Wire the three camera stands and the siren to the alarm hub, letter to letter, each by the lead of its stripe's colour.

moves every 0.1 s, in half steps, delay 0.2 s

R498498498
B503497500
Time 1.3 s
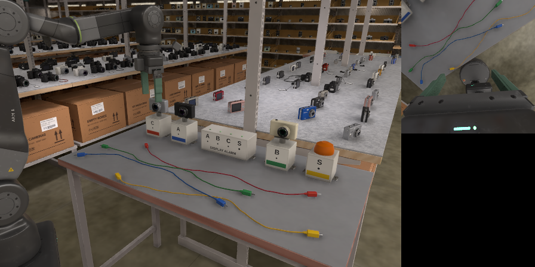C520 R463555491500600500547500412110e388497438

B509490500
B519480500
R506502496 B528471500
B535464500
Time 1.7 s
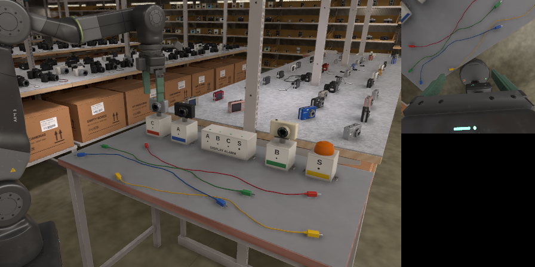C520 R466555490500600500547500412110e390497437

B539459500
B541457500
B541457500
B539459500
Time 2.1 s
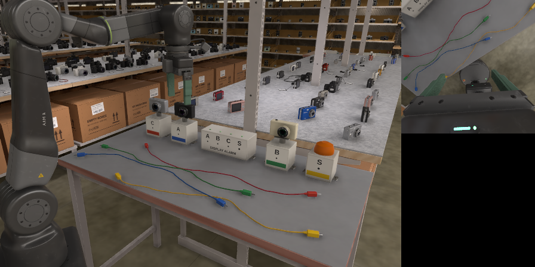C520 R489555483500600500547500412110e410497430

B536462500
R496498500 B530469500
B522477500
B513486500
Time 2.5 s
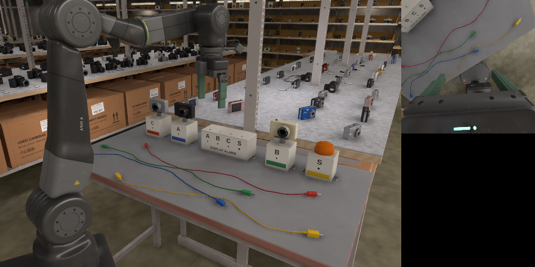C520 R512555475500600500547500412110e434497422

hold
hold
hold
hold
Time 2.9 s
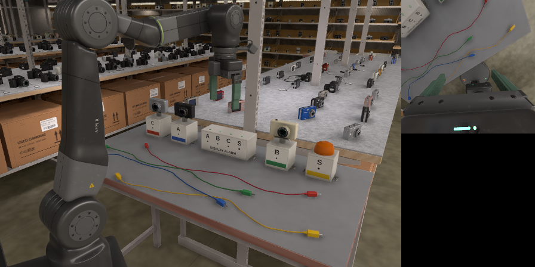C520 R519555472500600500547500412110e443497419

hold
hold
hold
R508508500500502498460
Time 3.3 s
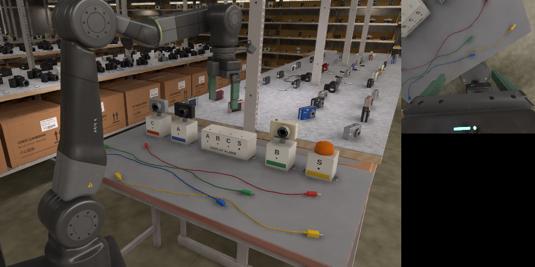C520 R518555473500600500547500412110e443497420

R520518501502506496460
R540536502504510494460
R556550503504512490500
R568562505505516488460
R576568505505518486460
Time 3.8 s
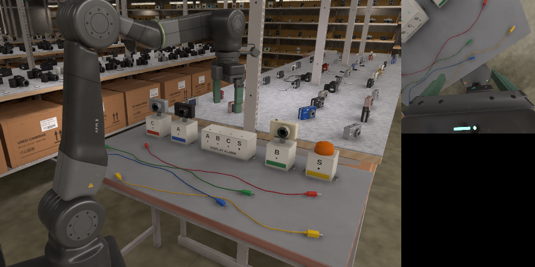C520 R523560473502600501543500410108e445498421

R578570504505518486461
R578568504505518486500
R578568504505518484500
R578570506505518484500
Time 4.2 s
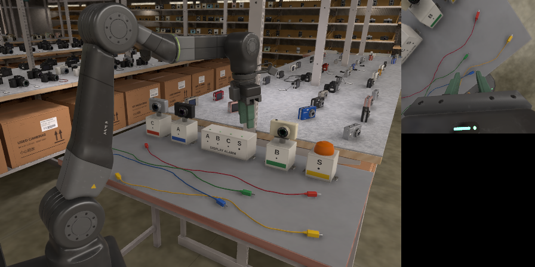C520 R540575475512599504531500405030e454501427

R578568504503518486500
R578568504503520486500
R578568504503520484500
R576568503503518484500
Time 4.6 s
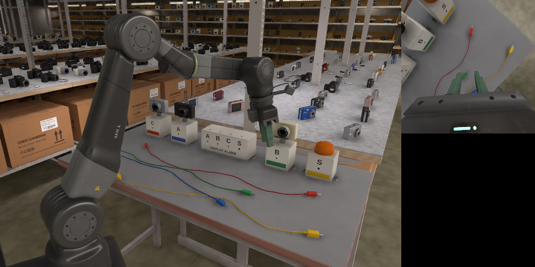C520 R557590476522597504517500402030e465507433

R576568503501518484500
R576566503501518484500
R572562503501516486500
R564554503501514488500
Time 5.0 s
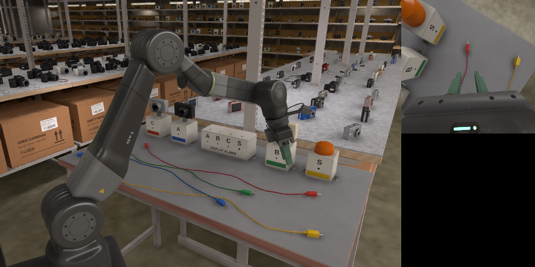C520 R575606476533594501503500400030e478515440

R544540502500512490500
R526522501500508492500
R510508498
R502500498
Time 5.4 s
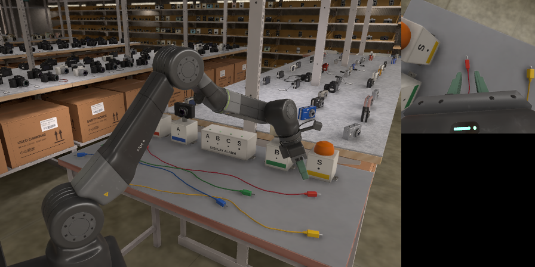C520 R588618477540591497492500400030e488525446

hold
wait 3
R496496500
hold
hold
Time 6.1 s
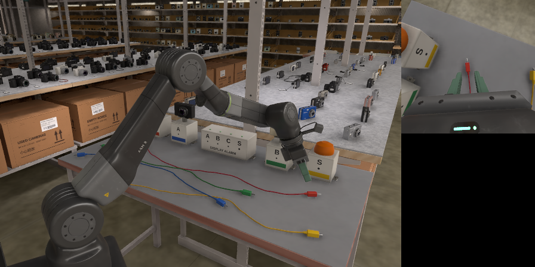C520 R590619477542591496490500400030e489526446

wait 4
R502506498
R506518498500498500500
R514534497
R520546497500498500500
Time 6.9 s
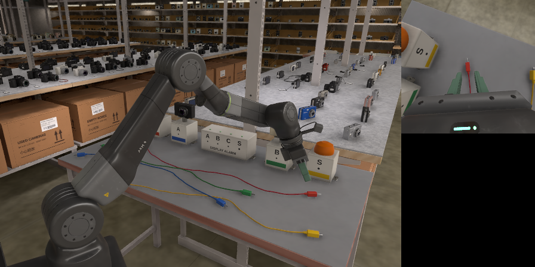C520 R590620477542591496490500400030e489526446

R520548497
R514542497500498500500
R510530498
R506520498
